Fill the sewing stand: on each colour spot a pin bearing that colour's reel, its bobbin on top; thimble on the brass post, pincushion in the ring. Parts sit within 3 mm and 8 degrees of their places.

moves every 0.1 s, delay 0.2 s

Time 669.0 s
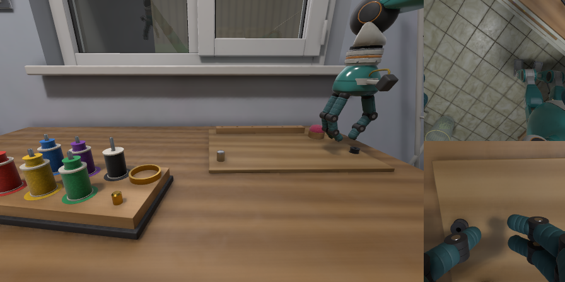C520 R585532354500600500400500495025t500478646i512520646m488521647e621440297 L389428226500600499582500557126t500575645i512426647m488426647e414405166 E466520

R516503504
hold
R500500500
hold
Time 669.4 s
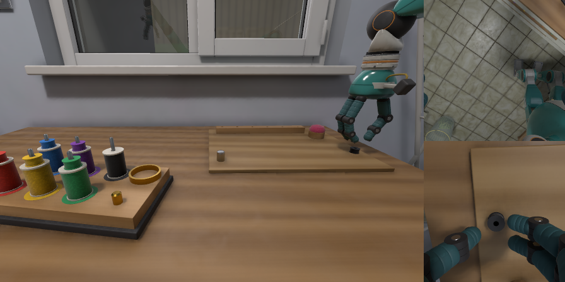C520 R593534356500600500400500496025t500478646i512520646m488521647e621440296 L389428226500600499582500557126t500575645i512426647m488426647e414405166 E466520

R499502500
R499510500
R500517501
R500518501
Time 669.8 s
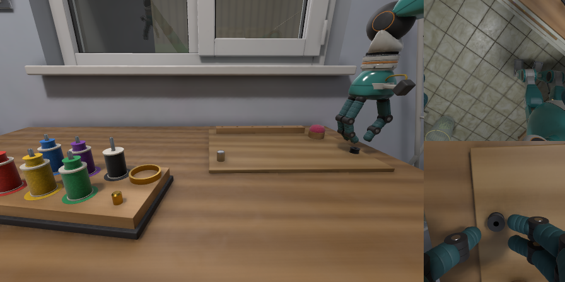C520 R593535356500600500400500496025t500478646i512520646m488521647e621440297 L389428226500600499582500557126t500575645i512426647m488426647e414405166 E466520

R499514501
R500507500
hold
hold
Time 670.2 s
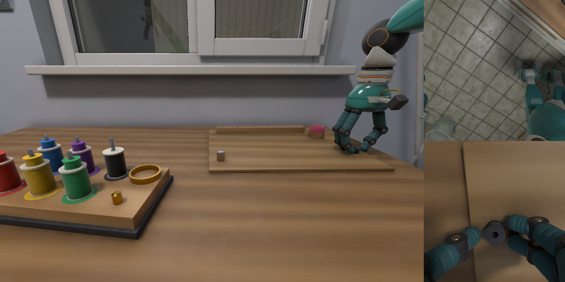C520 R592541356500600500400500496025t500478646i512520646m488521647e620442300 L389428226500600499582500557126t500575645i512426647m488426647e414405166 E466520

Rt500501500m500499500
Rt500505500i500496500m500495500
hold
Rt500505500i500496500m500495500
Rt500505500i500496500m500495500
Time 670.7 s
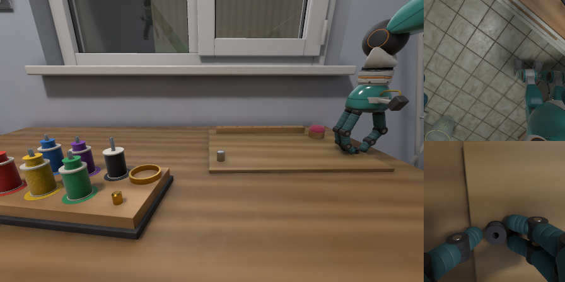C520 R593541356500600500400500496019t500482646i512518646m488518647e620442300 L389428226500600499582500557126t500575645i512426647m488426647e414405166 E466520

Rt500505500i500496500m500495500
Rt500501500i500496500m500499500
Rt500502499i500499500m500498499
R500501500t500506497i500497499m500495498
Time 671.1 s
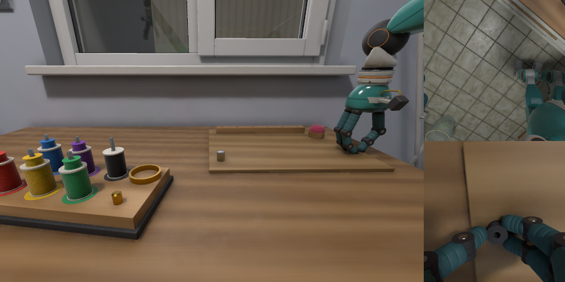C520 R593541356500600500400500496014t500485646i512515647m488515647e620442300 L389428226500600499582500557126t500575645i512426647m488426647e414405166 E466520

Rt500510496i500495498m500492497
Rt500511495i500494497m500492497
Rt500510496i500494497m500491497
hold
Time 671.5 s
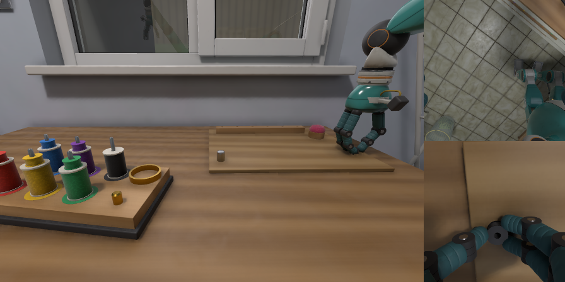C520 R593541356500600500400500496011t500486645i512514646m488515647e620442300 L389428226500600499582500557126t500575645i512426647m488426647e414405166 E466520

Ri500494498
hold
hold
R497492499
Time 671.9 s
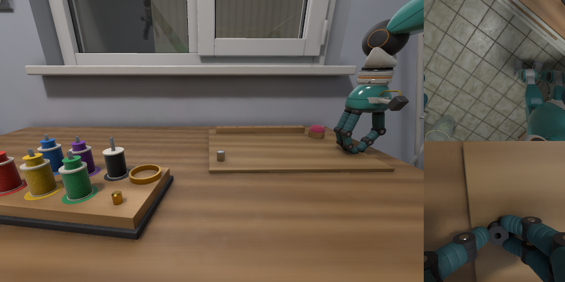C520 R593541356500600500400500496011t500486645i512514646m488515647e620442300 L389428226500600499582500557126t500575645i512426647m488426647e414405166 E466520

R491480498
R478474495
R463476491
R453481489500501500500
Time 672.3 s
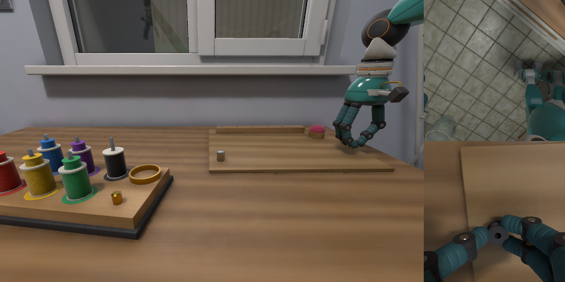C520 R588534355500600500400500496011t500486645i512514646m488515647e620440298 L389428226500600499582500557126t500575645i512426647m488426647e414405166 E466520

R450486488
R449489487500500501500
R449490487
R448491487
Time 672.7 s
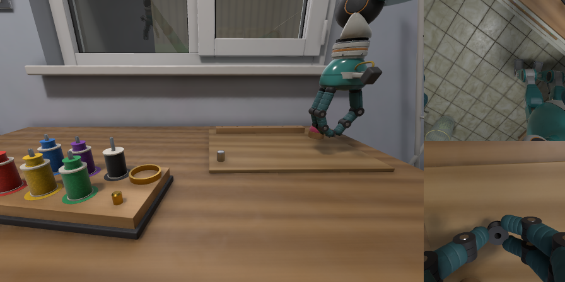C520 R567527349501600500400501496011t500486645i512514646m488515647e618441302 L389428226500600499582500557126t500575645i512426647m488426647e414405166 E466520

R447492487
R448492487
R448492487
R448492487500500501500e469507528
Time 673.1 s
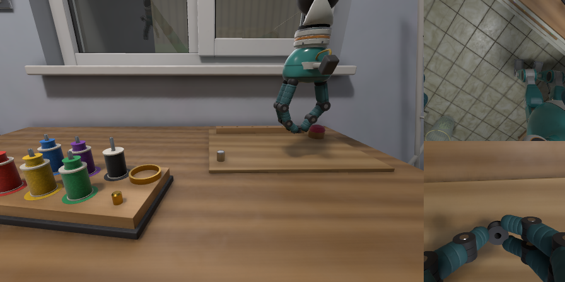C520 R545523343501600500400501496011t500486645i512514646m488515647e610446312 L389428226500600499582500557126t500575645i512426647m488426647e414405166 E466520

R448492487
R448492487
R449493487
R449492487500501501500
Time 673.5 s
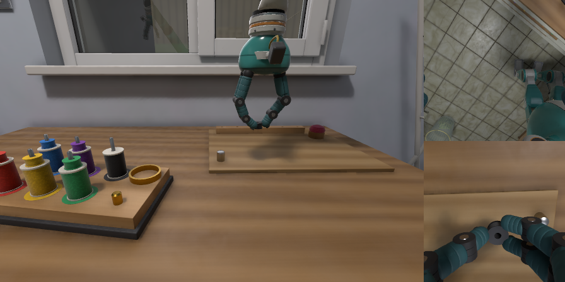C520 R522520337501600500400501496011t500486645i512514646m488515647e595449325 L389428226500600499582500557126t500575645i512426647m488426647e414405166 E466520

R448492486
R448492487e450501517
R448492487
R448492487
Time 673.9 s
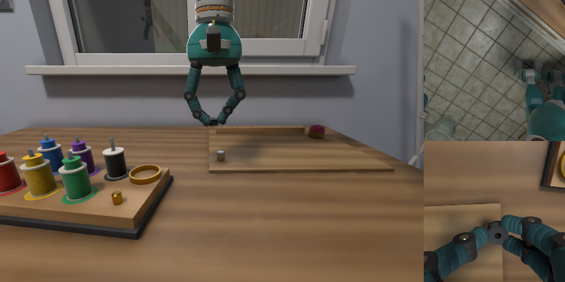C520 R500516331500600500400500497011t500486645i512514646m488515647e575451333 L389429226500600499582500557126t500575645i512426647m488426647e414405166 E466520

R448493487
R449495487
R450497487e449499497
R458502489
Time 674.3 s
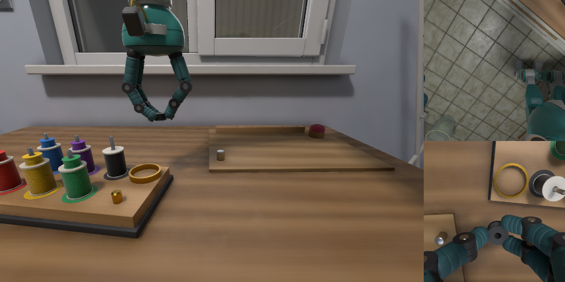C520 R468514326501600500400501499011t500486645i512514646m488515647e543453335 L378429229500600499583500555126t500575645i512426647m488426647e402406169 E466520

R469506492
R483508495
R493504498
hold
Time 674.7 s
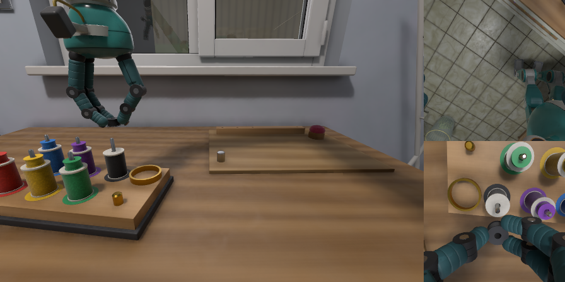C520 R464515321501600500400501497011t500486645i512514646m488515647e537454333 L389429226500600499582500557126t500575645i512426647m488426647e414405166 E466520

hold
R501500499
R503504495
R506508491
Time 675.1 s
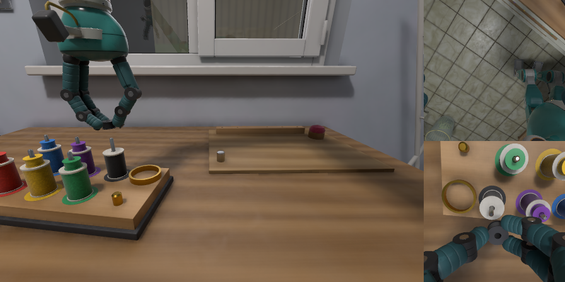C520 R463515321500600500400500497011t500486645i512514646m488515647e537454333 L389429226500600499582500557126t500575645i512426647m488426647e414405166 E466520

R505509492
R502508497
hold
hold
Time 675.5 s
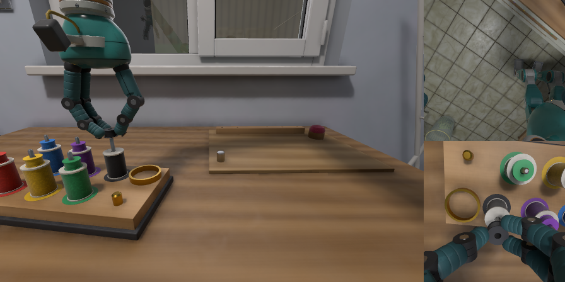C520 R465519318500600500400500497011t500486645i512514646m488515647e538456334 L389429226500600499582500557126t500575645i512426647m488426647e414405166 E466520

hold
R500505499500499501500
R500511499501499501500
R500512500502500500500
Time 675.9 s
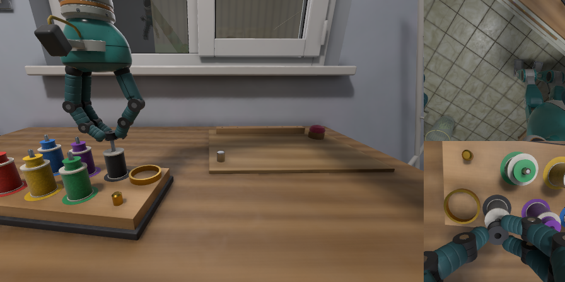C520 R465520318500600500400500496011t500486645i512514646m488515647e538456334 L389429226500600499582500557126t500575645i512426647m488426647e414405166 E466520

R499509500t500506498i500495498m500493497
R500505500t500502499i500498499m500497499
R500502500t500499500i500501500m500501500
Rt500498500i500502500m500502500
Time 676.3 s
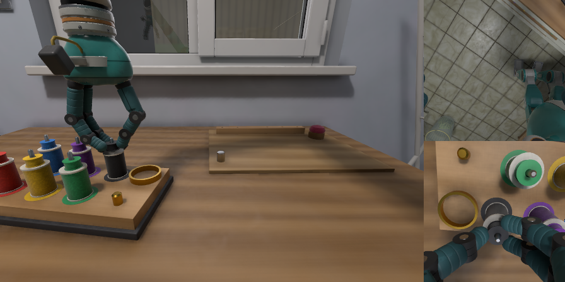C520 R465524318500600502400500496012t500486645i512514646m488515647e538458334 L389429226500600499582500557126t500575645i512426647m488426647e414405166 E466520

Rt500497500i500504500m500504500
Rt500496500i500505500m500504500
Rt500495500m500504500
hold
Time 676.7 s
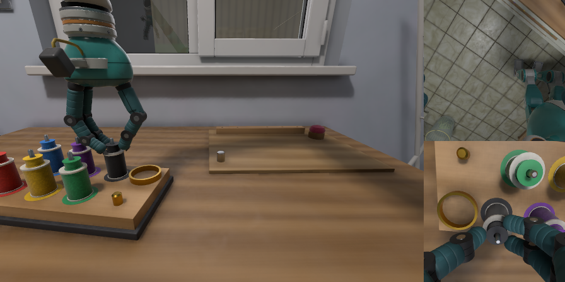C520 R465524318500600502400500496019t500482645i512518646m488518647e538458334 L389429226500600499582500557126t500575645i512426647m488426647e414405166 E466520

R501498500m500501500
R502484501
R505469504
R516465510
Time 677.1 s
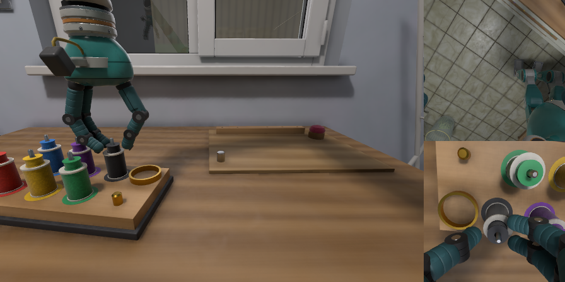C520 R465521318500600502400500496025t500479645i512520646m488521647e539457334 L389429226500600499582500557126t500575645i512426647m488426647e414405166 E466520

R526470515500499500500e530482502
R524483514500493500500e526487501
R518495510500487499500e518496501
R515503508500483499500
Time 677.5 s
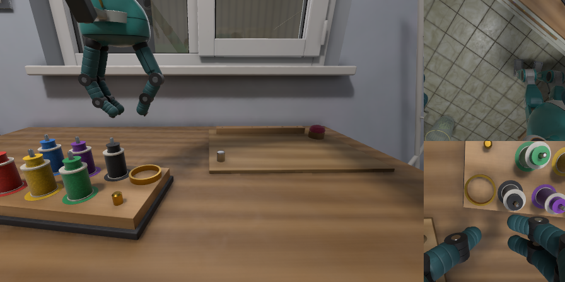C520 R474509323499600502400499492025t500479645i512520646m488521647e549450335 L389429226500600500582500557126t500575645i512426647m488426647e414405166 E466520

R515506509499481499500
R517506510499481500500
R520509511500481499500i500500501
R522513512500481499500
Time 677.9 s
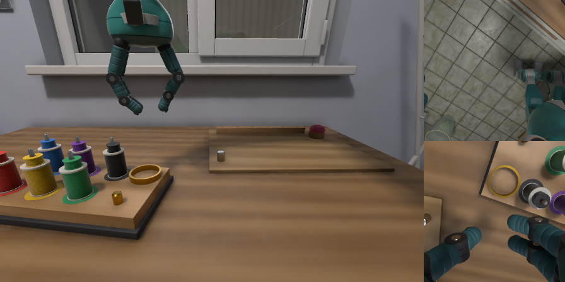C520 R481511327499600501406499465025t500479645i512520646m488521647e556451335 L389428226500600500582500557126t500575645i512426647m488426647e414405166 E466520

R523516513500482499500
R525518515500482499500
R527519516500481500500
R528520515499481500500
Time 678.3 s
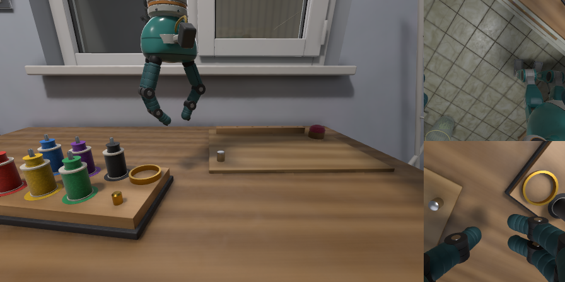C520 R490518333500600501420500441025t500479645i512521647m488521647e566455335 L389429226500600500582500557126t500575645i512426647m488426647e414405166 E466520

R529521516500481499500
R528521516500482499500e521502495
R526520515500483499500
R521516512500485500500
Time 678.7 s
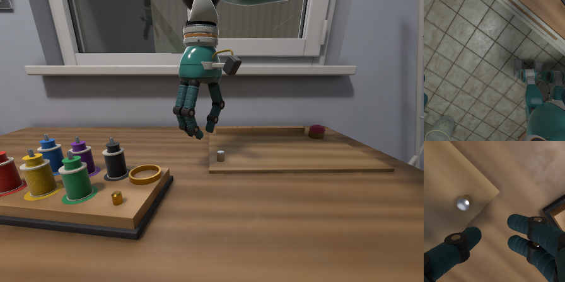C520 R503527340500600500439500420025t500479645i512521647m488521647e577457333 L389429226500600500582500557126t500575645i512426647m488426647e414405166 E466520

R516511509500489500500
R509506505
R503502502500498500500
hold
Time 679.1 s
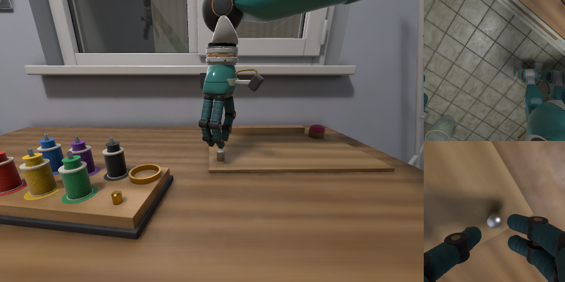C520 R509532344500600500453500412025t500479645i512520647m488521647e582458332 L389428226500600500582500557126t500575645i512426647m488426647e414405166 E466520

hold
R499510499
R499519498
R500520499500501499500
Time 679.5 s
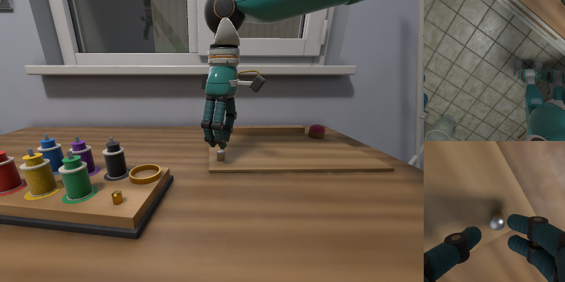C520 R509533344500600500454500411025t500479645i512520647m488521647e582458332 L389428226500600500582500557126t500575645i512426647m488426647e414405166 E466520

R499516500
R499509499500500500500
R500503500
hold
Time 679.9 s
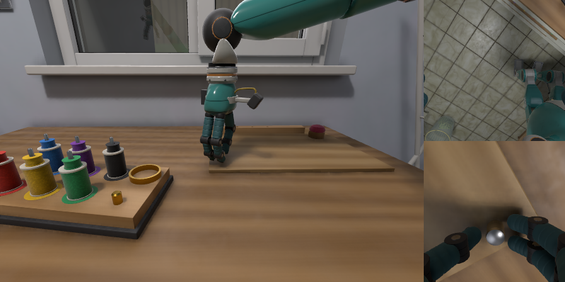C520 R509540344500600500453500412025t500479645i512520647m488521647e581462333 L389428226500600499582500557126t500575645i512426647m488426647e414405166 E466520

hold
Rt500505500i500494500m500495500
hold
Rt500505500i500494500m500495500
Rt500505500i500494500m500494500
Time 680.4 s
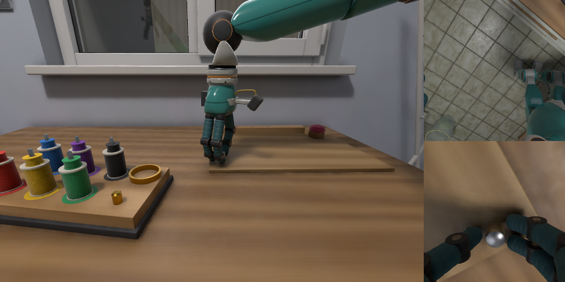C520 R509540344500600500453500412018t500482645i512517647m488518647e581462333 L389428226500600499582500557126t500575645i512426647m488426647e414405166 E466520

Rt500505500i500494500m500494500
Rt500505500i500494500m500494500
Rt500502499i500498499m500498499
Rt500505498i500496498m500496498
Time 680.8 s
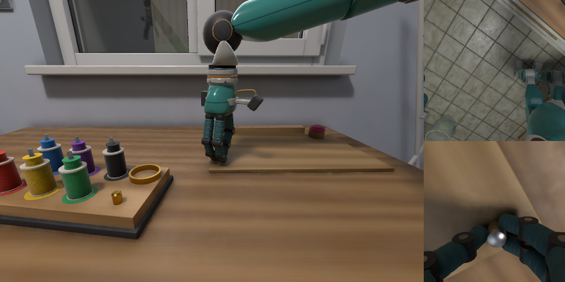C520 R509540344500600500453500412010t500486646i512512648m488513648e581462333 L389428226500600499582500557126t500575645i512426647m488426647e414405166 E466520

Rt500507496i500495497m500495497
Rt500507497
R500498499t500507497i500495498m500494498
R497489497
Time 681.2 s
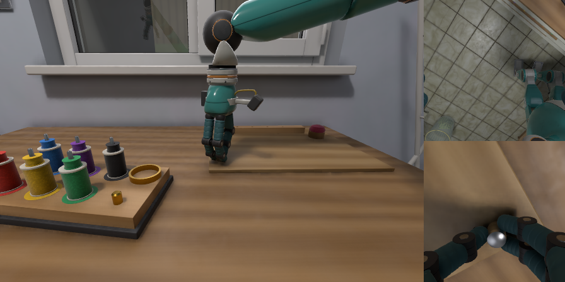C520 R509540344500600500453500412009t500486645i512511647m488513647e581462333 L389428226500600499582500557126t500575645i512426647m488426647e414405166 E466520

R493479493
R483478482
R474482472e481493505
R468487466
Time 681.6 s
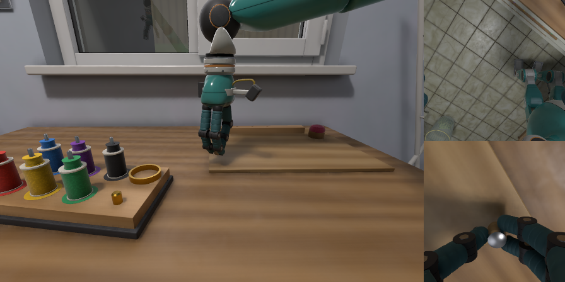C520 R506533340500600500453500412009t500486645i512511647m488513647e579460333 L389428226500600499582500557126t500575645i512426647m488426647e414405166 E466520

R466492465500500500500
R466496464
R466495464
R466497463499500501500e461502503
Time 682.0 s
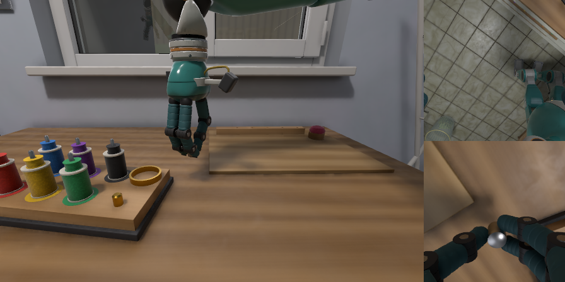C520 R492530325501600500453501412009t500486645i512511647m488513647e565460336 L389429226500600499582500557126t500575645i512426647m488426647e414405166 E466520

R466497464
R467497465
R469497467
R475499473
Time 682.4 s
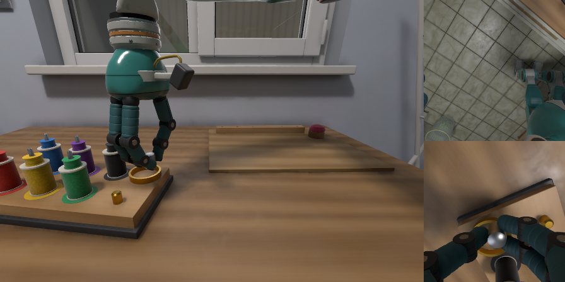C520 R468529310500600500452500412009t500486645i512511647m488513647e539462335 L378429229500600499583500555126t500575645i512426647m488426647e402406168 E466520

R483499481
R491499490
hold
hold
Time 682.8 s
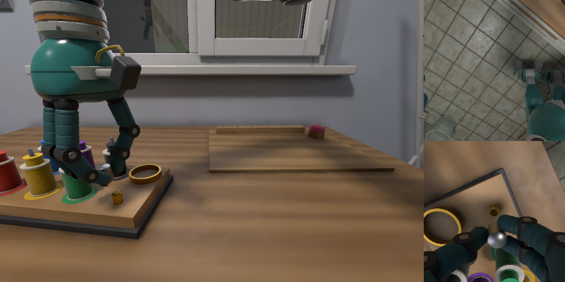C520 R470527300500600500453500412009t500486645i512511647m488513647e537462334 L389428226500600499582500557126t500575645i512426647m488426647e415405166 E466520

hold
R506503499
R512507499
R511508500
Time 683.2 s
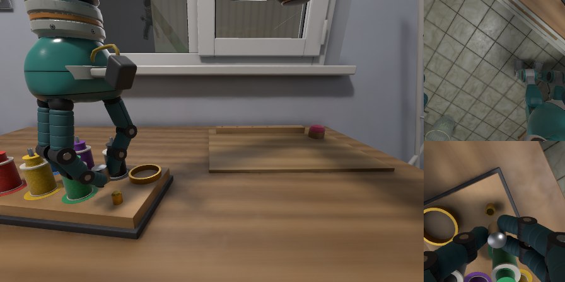C520 R471528300500600500453500412009t500486645i512511647m488513647e537462334 L389428226500600499582500557126t500575645i512426647m488426647e414405166 E466520

R506508500
R502507500
R501506499
hold
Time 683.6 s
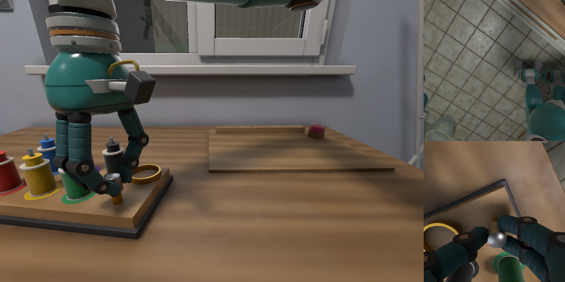C520 R474531300500600500453500412009t500486645i512511647m488513647e540464335 L389428226500600499582500557126t500575645i512426647m488426647e414405166 E466520

R500501500
hold
hold
R500506500e500499500
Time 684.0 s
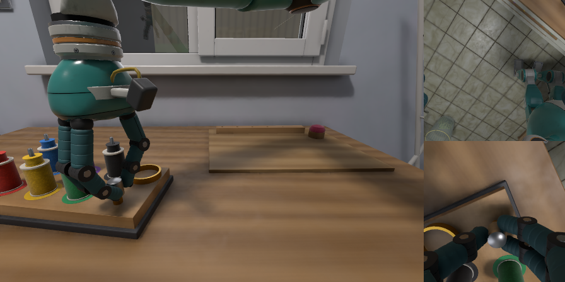C520 R474532300500600500453500412009t500486645i512511647m488513647e540465335 L389428226500600499582500557126t500575645i512426647m488426647e414405166 E466520

R500510500t500505498i500496499m500495498
R500508500t500502500i500499500m500498500
R500504500t500499500i500501500m500501500
Rt500498500i500502500m500502500
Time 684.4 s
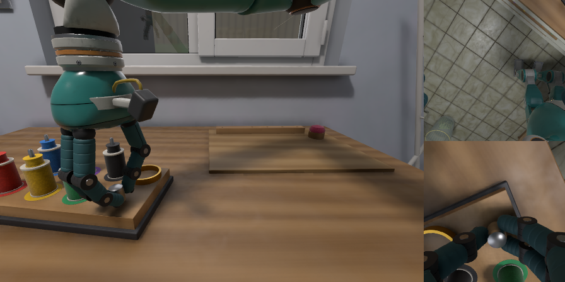C520 R474535300500600500453500412009t500486645i512511647m488513647e540465335 L389429226500600499582500557126t500575645i512426647m488426647e414405166 E466520

Rt500497500i500503500m500503500
Rt500496500i500504500m500505500
Rt500496500i500506500
hold
hold
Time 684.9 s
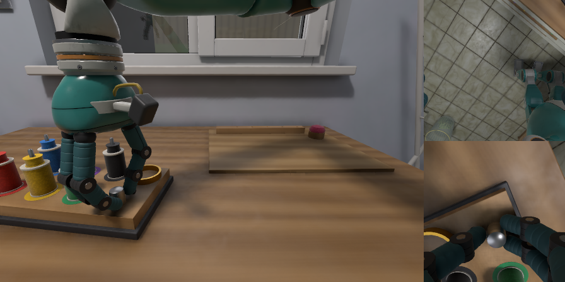C520 R474535300500600500453500412017t500482646i512515647m488517647e540466335 L389429226500600499582500557126t500575645i512426647m488426647e414405166 E466520

R502485502
R505469504
R514462511
R524465518t500497500i500503500m500503500
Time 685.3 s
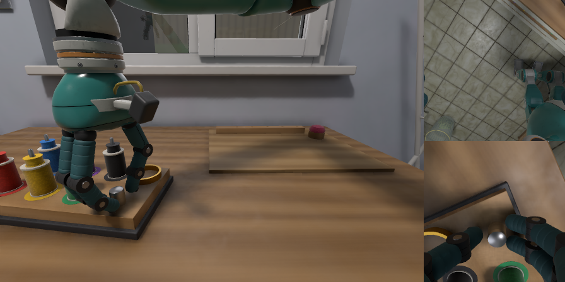C520 R475531300500600500453500412022t500480646i512519647m488519647e542462335 L389429226500600499582500557126t500575645i512426647m488426647e414405166 E466520

R533476526500497500500t500488500i500512500m500512500
R539490530500493500500t500485500i500515500m500515500
R543499532500493499500e551494496
R542503532501494499500i500506499m500506499e550494493
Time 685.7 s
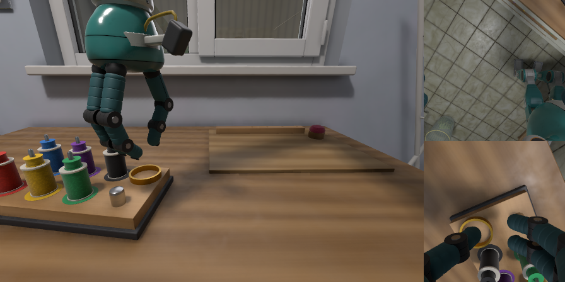C520 R486519309499600500456499410035t500473646i512525647m488525647e560456336 L389429226500600500582500557126t500575645i512426647m488426647e414405166 E466520

R542505532500495499500e548496490
R542504532500496499500e546494487
R542504532500496500500
R542504532501495500500
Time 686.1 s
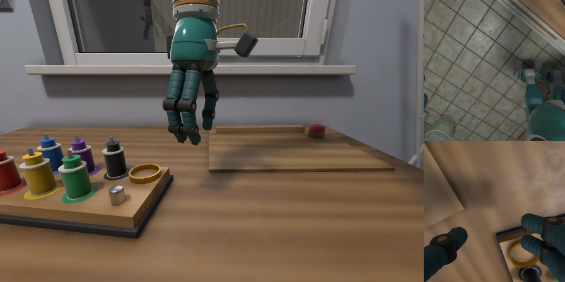C520 R495520324500600499462499407052t500465646i512534646m488534646e572454330 L378429229500600500583500555126t500575645i512426647m488426647e402406169 E466520

R543505532501495499500
R542503532500495499500
R542504532500495499500
R542504532500495499500
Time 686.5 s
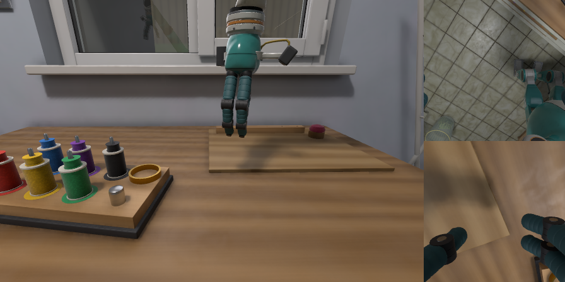C520 R513522338500600500469500405052t500465646i512534646m488534646e588452322 L378429229500600500583500555126t500575645i512426647m488426647e402406168 E466520

R542504531500495499500
R542504532501495500500
R542504532501495500500
R542504531500495499500
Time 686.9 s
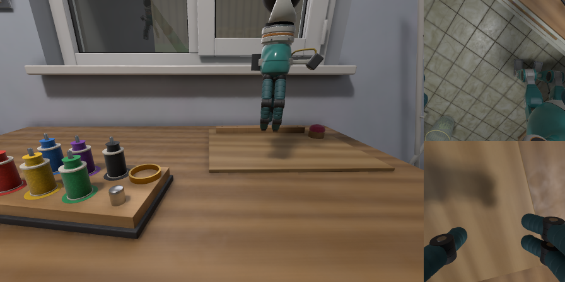C520 R531524352500600499476499403052t500465646i512534646m488534646e597449315 L378429229500600500583500555126t500575645i512426647m488426647e402406168 E466520

R542504531500495499500
R542504531500496499500
R543504532500496499500
R542504532500495500500
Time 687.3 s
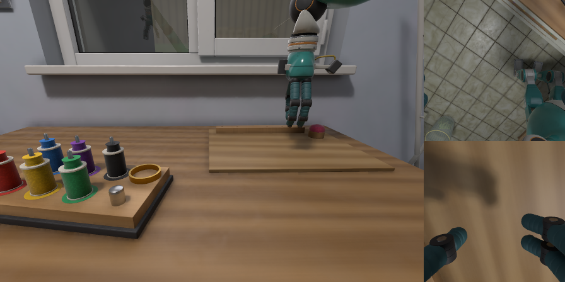C520 R550526365500600500483500401052t500465646i512534646m488534646e600449312 L378429229500600500583500555126t500575645i512426647m488426647e402406168 E466520

R539504530500495500500
R536504527501496499500
R531503523501496499500e495503505
R525502518e494502506
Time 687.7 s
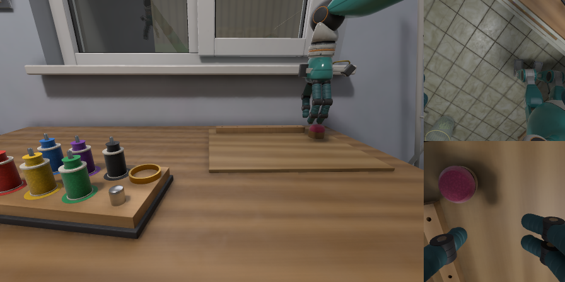C520 R567528379500600499490499401052t500465646i512534646m488534646e599451314 L378429229500600500583500555126t500575645i512426647m488426647e402406168 E466520

R513501510
R504501503500499500500
hold
hold
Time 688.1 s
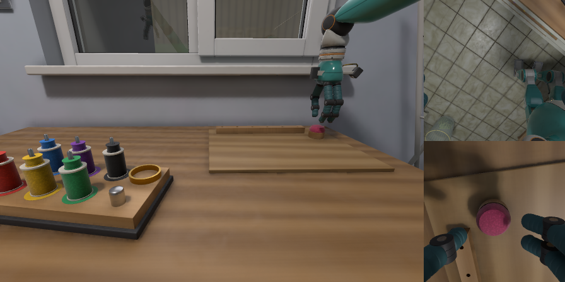C520 R584528386500600500495500400052t500465646i512534646m488534646e607451317 L389429226500600499582500557126t500575645i512426647m488426647e414405166 E466520

R498508500
R497516501
R498520501
R500519501
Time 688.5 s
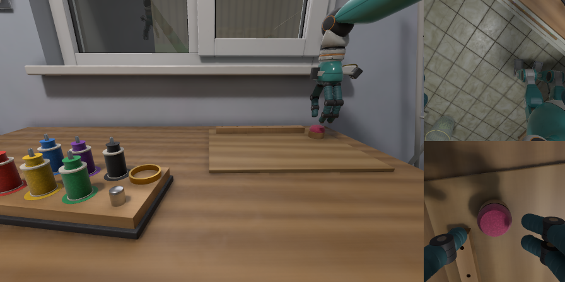C520 R583530387500600500495500400052t500465646i512534646m488534646e606452318 L389428226500600499582500557126t500575645i512426647m488426647e414405166 E466520

R500516500
R500512500
R500507500
hold
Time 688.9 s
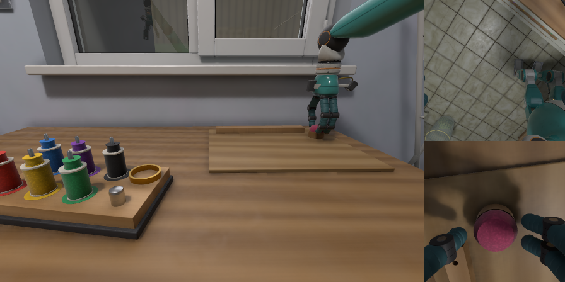C520 R583537387500600500495500400052t500465646i512534646m488534646e605455319 L389428226500600499582500557126t500575645i512426647m488426647e414405166 E466520

hold
hold
Rt500505500i500495500m500495500
hold
Rt500505500
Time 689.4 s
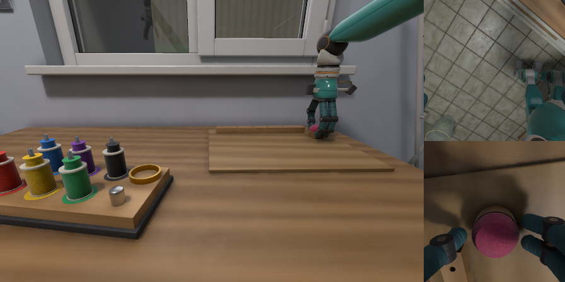C520 R583539387500600500495500400051t500465646i512533646m488533646e605455320 L389428226500600499582500557126t500575645i512426647m488426647e414405166 E466520

Rt500505500i500495500m500495500
Rt500505500i500495500m500495500
Rt500505500m500495500
Rt500501500i500501500m500499500
